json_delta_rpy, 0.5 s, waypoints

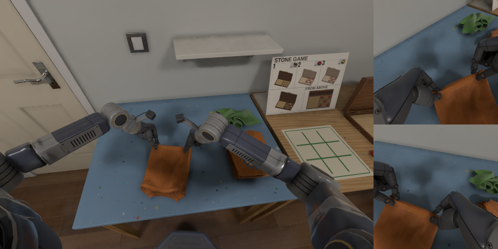R 467 19 876, -27 40 -87, 93 -11 -34, 0, tips 16 39 125, 16 57 127, 7 45 63, -11 43 56, -22 42 51. L 482 148 877, -35 -33 -88, -93 11 34, 0, tips 15 -37 125, 17 -53 126, 6 -45 63, -10 -43 56, -22 -42 51. Base. Camera 111 4 1460, 64 2 -77, 4 -100 0

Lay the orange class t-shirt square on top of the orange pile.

{"right": {"position": {"x": -19.0, "y": 3.5, "z": 169.1}, "rotation": {"roll": -3.2, "pitch": -24.5, "yaw": 0.7}, "thumb": {"thumb_x": 0.8, "thumb_y": 20.5, "thumb_z": -7.9}, "index": {"index_x": 4.1, "index_y": -21.0, "index_z": -8.2}, "middle": {"middle_x": 0.0, "middle_y": 0.0, "middle_z": -0.1}, "ring": {"ring_x": -0.2, "ring_y": 0.3, "ring_z": -0.3}, "little": {"little_x": 0.5, "little_y": -0.3, "little_z": 0.3}}, "left": {"position": {"x": -21.2, "y": 1.7, "z": 168.6}, "rotation": {"roll": -3.3, "pitch": -24.7, "yaw": 0.4}, "thumb": {"thumb_x": 2.0, "thumb_y": -21.4, "thumb_z": -7.8}, "index": {"index_x": 3.6, "index_y": 21.5, "index_z": -9.0}, "middle": {"middle_x": 0.0, "middle_y": 0.0, "middle_z": -0.1}, "ring": {"ring_x": -0.1, "ring_y": -0.3, "ring_z": -0.3}, "little": {"little_x": 0.4, "little_y": 0.0, "little_z": 0.0}}}
